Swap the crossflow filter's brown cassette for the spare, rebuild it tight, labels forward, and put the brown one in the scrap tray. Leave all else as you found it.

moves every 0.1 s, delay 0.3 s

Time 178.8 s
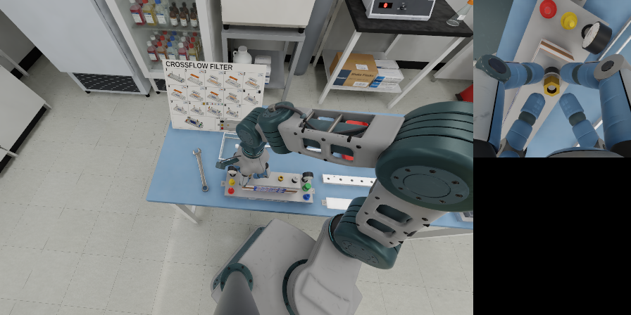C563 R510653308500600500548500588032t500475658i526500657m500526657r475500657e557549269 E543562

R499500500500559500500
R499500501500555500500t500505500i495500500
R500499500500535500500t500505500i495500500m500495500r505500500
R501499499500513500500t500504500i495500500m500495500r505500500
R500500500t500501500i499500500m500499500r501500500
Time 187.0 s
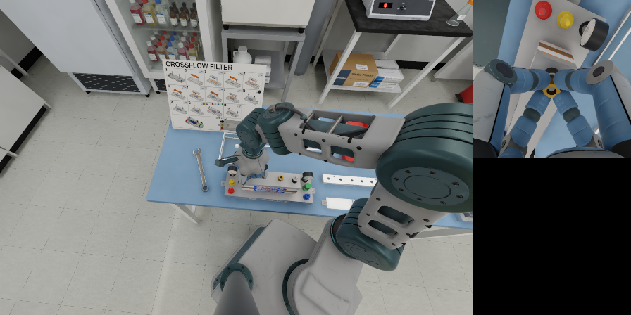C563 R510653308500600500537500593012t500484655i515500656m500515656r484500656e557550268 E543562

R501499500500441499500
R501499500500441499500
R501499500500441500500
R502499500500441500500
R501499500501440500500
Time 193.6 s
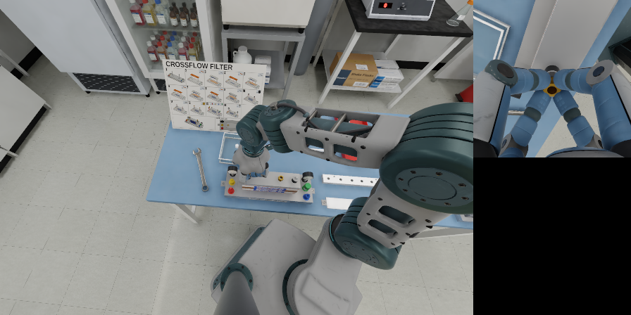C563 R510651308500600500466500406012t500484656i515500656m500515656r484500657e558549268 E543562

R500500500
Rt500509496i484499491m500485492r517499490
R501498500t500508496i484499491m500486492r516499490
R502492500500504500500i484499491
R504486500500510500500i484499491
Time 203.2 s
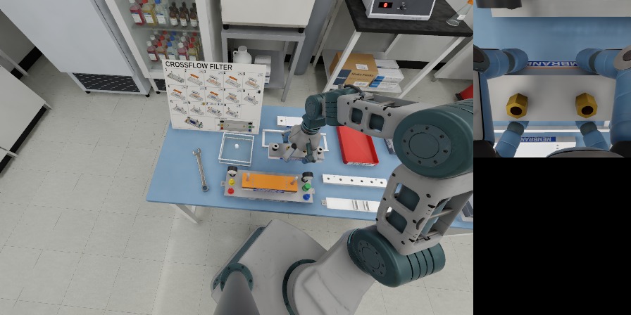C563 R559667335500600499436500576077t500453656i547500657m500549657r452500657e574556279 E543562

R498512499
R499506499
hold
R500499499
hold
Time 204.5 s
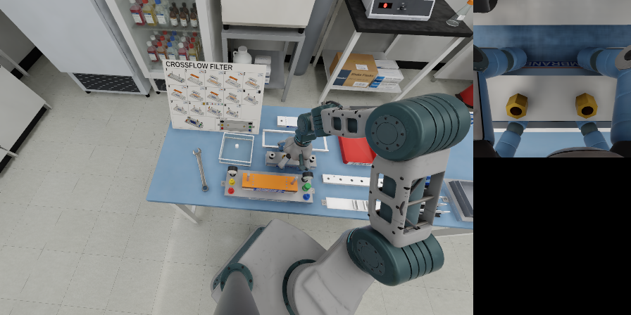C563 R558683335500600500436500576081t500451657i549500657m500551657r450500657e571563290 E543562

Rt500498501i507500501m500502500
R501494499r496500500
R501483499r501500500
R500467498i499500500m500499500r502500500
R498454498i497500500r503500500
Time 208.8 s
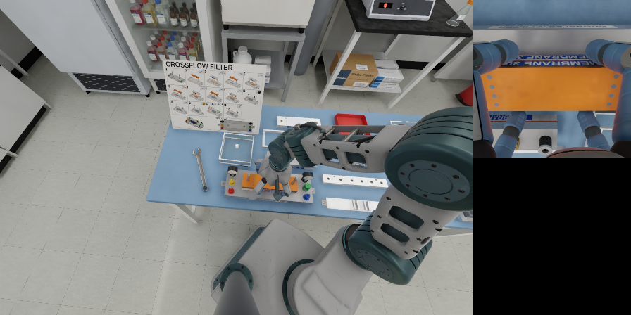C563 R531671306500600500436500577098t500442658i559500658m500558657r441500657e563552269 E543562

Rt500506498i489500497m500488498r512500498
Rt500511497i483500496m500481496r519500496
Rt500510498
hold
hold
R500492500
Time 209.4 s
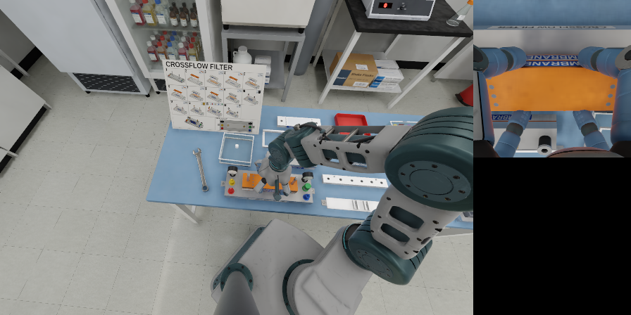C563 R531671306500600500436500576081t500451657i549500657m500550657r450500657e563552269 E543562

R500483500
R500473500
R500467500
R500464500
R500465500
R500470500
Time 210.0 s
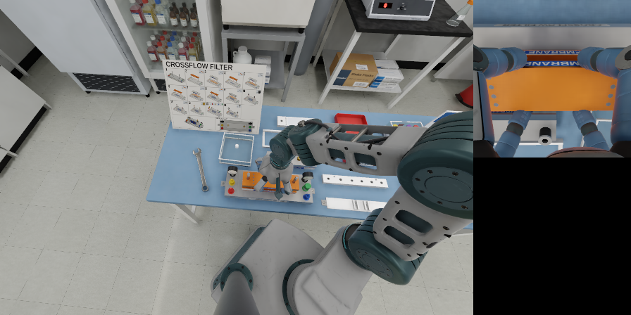C563 R531665306500600500435500576080t500451657i549500657m500550657r450500657e566550266 E543562

R500477500
R500487500
hold
hold
hold
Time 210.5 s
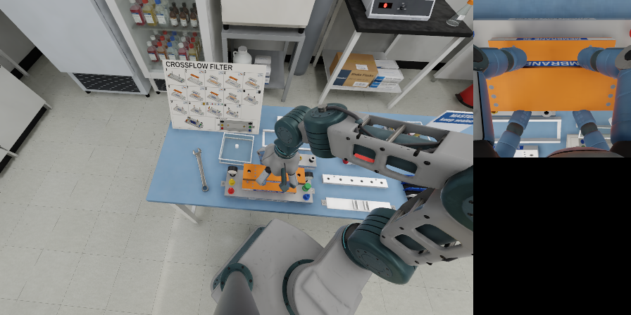C563 R531648306500600500435500576080t500451657i549500657m500550657r450500657e572547258 E543562

hold
R489493502500503500500
R476488504500506500500
R460491506500511500500
R449497507500514500500
R443499508500516500500
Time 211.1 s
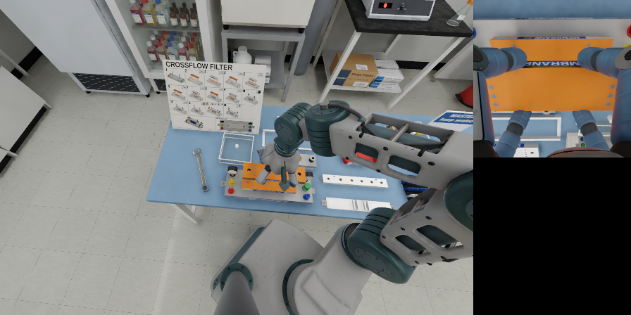C563 R530646306500600500437500577080t500451657i549500657m500550657r450500657e572547258 E543562

R442499508500516500500
R443499508500516501500
R443500508500516501500
R443500508501516501500
R443499508501516500500
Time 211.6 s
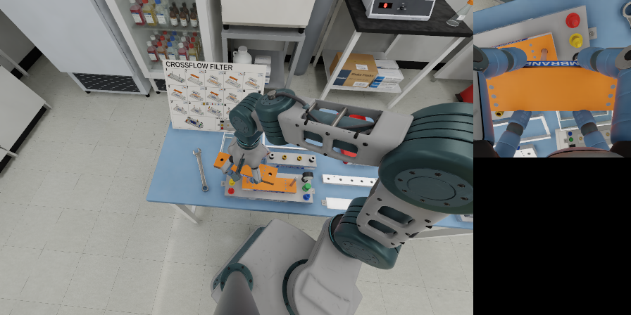C563 R504644310500600499458501591080t500451657i549500657m500550657r450500657e555549269 E543562

R443499508501516500500
R443500508500516501500
R443503508500515501500
R444507508501515501500
R446515507501515501500
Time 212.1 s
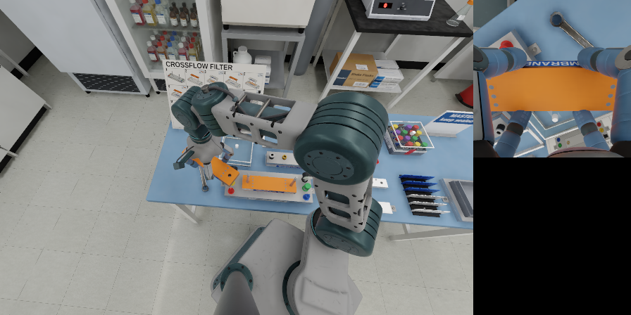C563 R473644314501600500487500599080t500451657i549500657m500550657r450500657e531556279 E543562

R451524506501514501500
R463536506501510501500
R475547504500506501500e473528509
R489553502500503501500e484528508
R498554501
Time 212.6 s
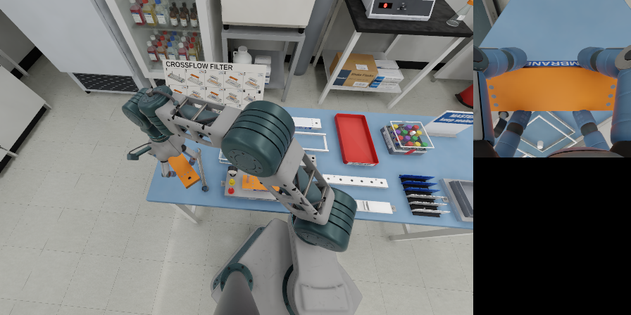C563 R444651318500600499515501599080t500451657i549500657m500550657r450500657e506567286 E543562

R502546500
R502534500
R501521500
R501513500
hold
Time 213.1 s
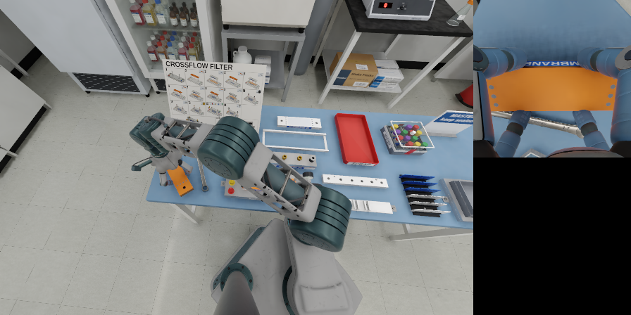C563 R437677319500600499521501598080t500451657i549500657m500550657r450500657e495581289 E543562

R501501500
hold
hold
R500501500t500504500i493499499m500492499r508499499
Rt500499500i499500500m500499500r499500500
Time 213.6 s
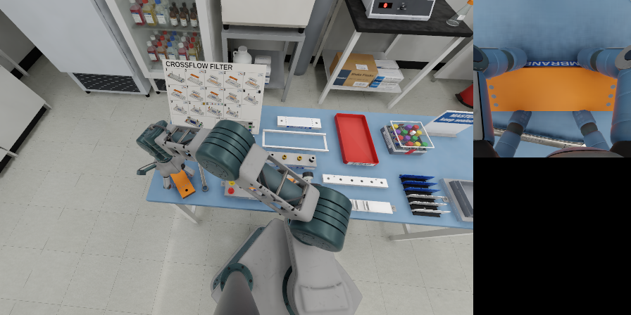C563 R437683319500600500521500598080t500451657i549500657m500550657r450500657e494584290 E543562

Rt500498500i502500500m500502500r498500500
Rt500496500i504500500m500504500r496500500
Rt500493500i507500500m500507500r494500500
Rt500493500i508500500m500507500r493500500
Ri505500500m500504500r496500500
Rt500499500
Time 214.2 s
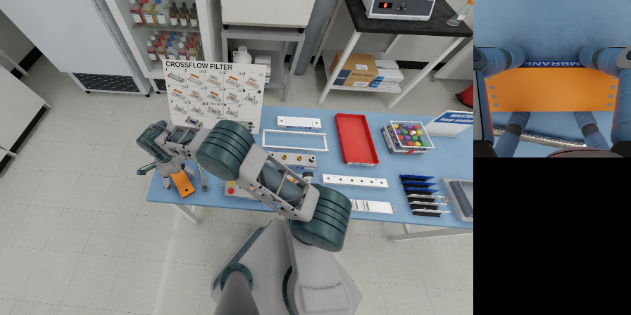C563 R437683319500600500521500598086t500448657i552500657m500553657r447500657e494584290 E543562

R500493500
R500480500
R501466499
R501453499
R501446500
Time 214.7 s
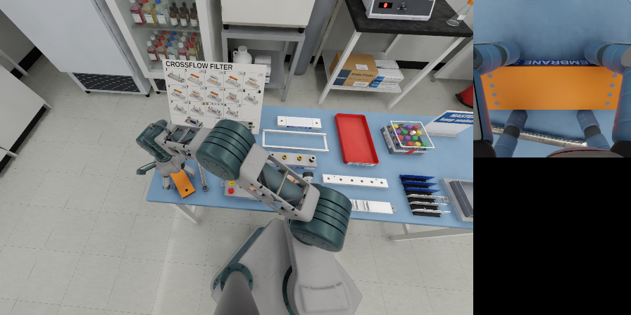C563 R437681319500600500521501598096t500442657i558500657m500558657r442500657e494583290 E543562

R502444501
R506445503500499499500
R512446506500498499500
R520450510500496499500t500498500i502500500m500502500r498500500
R530457515500495500500
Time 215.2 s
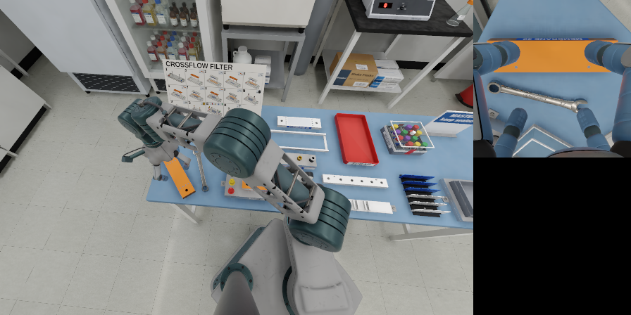C563 R438655320499600500521500598096t500443657i558500657m500558657r442500657e500572287 E543562

R539466520500493500500
R545476523500492499500
R547485524500491499500
R548493524499490499500
R550497524499490500500t500500501
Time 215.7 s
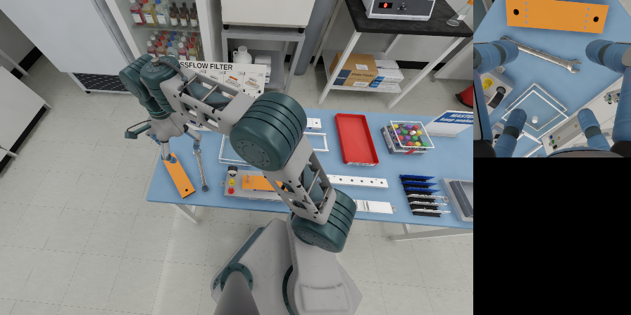C563 R453633327499600500511500599100t500441657i559500657m500559657r441500657e512563287 E543562

R550499525500491500500
R550500525500491500500e532499505
R550500525500491499500e528501506
R551500525500491499500e527500505
R550500525500491500500e527500505
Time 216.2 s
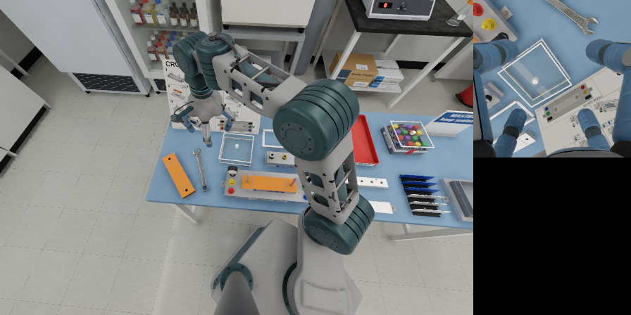C563 R479630340499600500493500600100t500441658i559500657m500559657r441500657e529559289 E543562

R550500525500491500500
R550500526500491500500
R550500525501490500500
R550500524501490499500
R550500525500491499500
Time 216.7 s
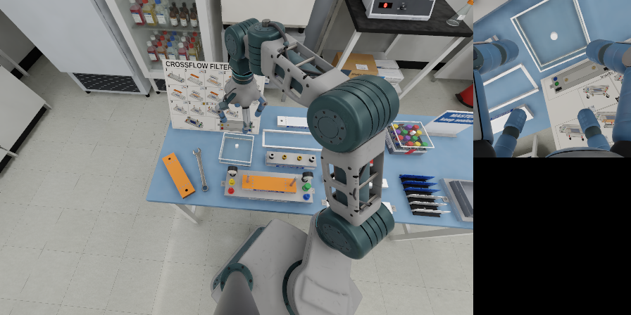C563 R506630354499600499476500597100t500441658i559500657m500559657r441500657e544559293 E543562

R550500525500491500500
R550501526500491500500
R551500525500491500500
R549501525500491499500
R550503525501491499500
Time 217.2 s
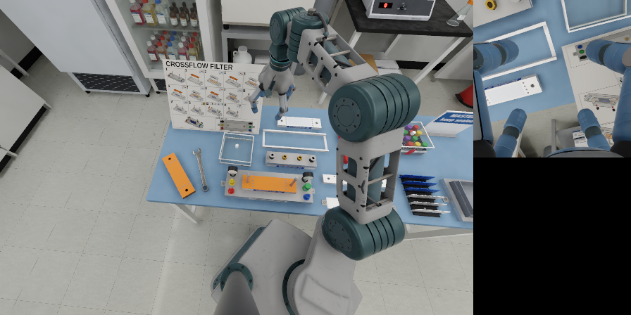C563 R533630367499600500459500591100t500441658i559500657m500559657r441500657e555561298 E543562

R549509524501491500500
R547516523500491500500
R542526522500492500500
R535535519501493500500
R528544515501495499500
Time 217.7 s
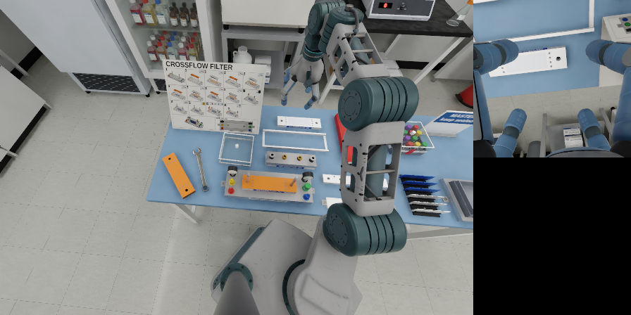C563 R559633380499600499444500583100t500441658i559500657m500559657r441500657e565569307 E543562

R520550510501497499500
R510554506501498500500
R503554502501499500500
R500548501e503519504
R499537500
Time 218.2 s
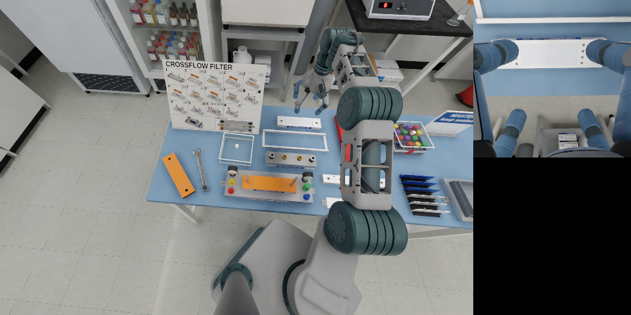C563 R575654388500600499436500577100t500441658i559500657m500559657r441500657e572582316 E543562

R499522500
R499509499
R499502500
hold
hold
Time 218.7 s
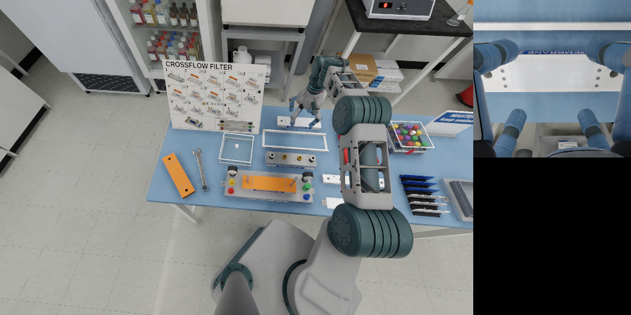C563 R575674388500600500435500576100t500441658i559500657m500559657r441500657e574590318 E543562

hold
R501510500
R503520501
R502523501
R500518501500499500500
R500510500
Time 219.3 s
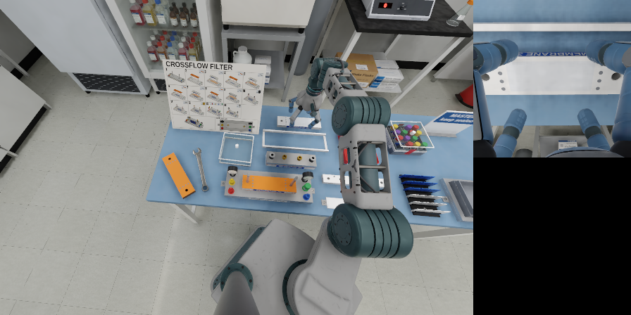C563 R576677388500600500436500576100t500441658i559500657m500559657r441500657e574591319 E543562

hold
hold
hold
Rt500506500i494500501m500494501r506500501
Rt500512500i488500501m500488501r512500501
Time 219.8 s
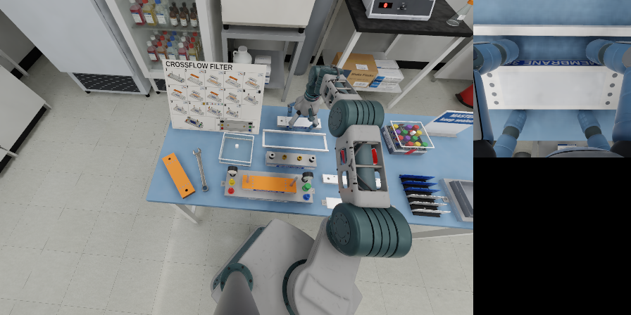C563 R576683389500600500435500576100t500441658i559500657m500559657r441500657e574596320 E543562

Rt500512499i488500500m500488500r512500500
Rt500501500i498500500m500498500r502500500
Rt500503499i495500499m500495499r505500499
Rt500508498i488500497m500487497r513500497
Rt500512497i482500496m500481496r519500496
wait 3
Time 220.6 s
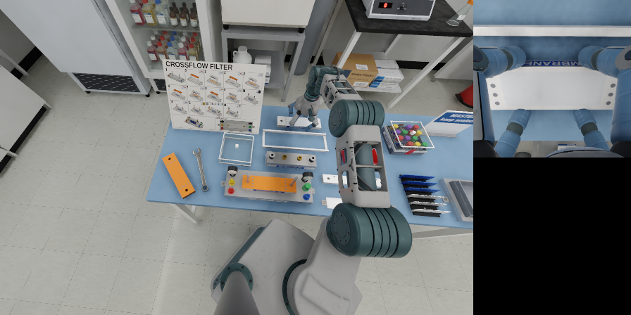C563 R576683389500600500435500576081t500451657i549500657m500550657r450500657e574595320 E543562

R500489500
R500477500
R500462500
R499450499
R497444494
R493446487
R486455474
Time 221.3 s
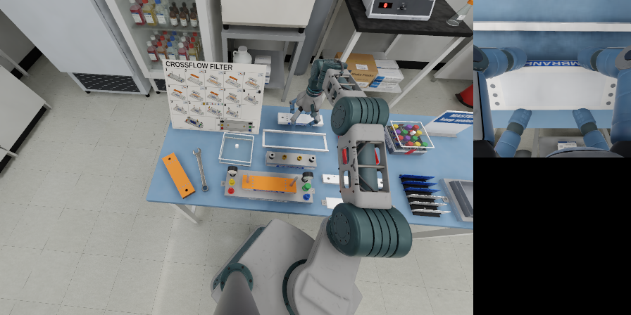C563 R576675389500600500435500576080t500451657i549500657m500550657r450500657e574591319 E543562

R479466462
R475478453e500464458
R474487449
R474494448
R472497448
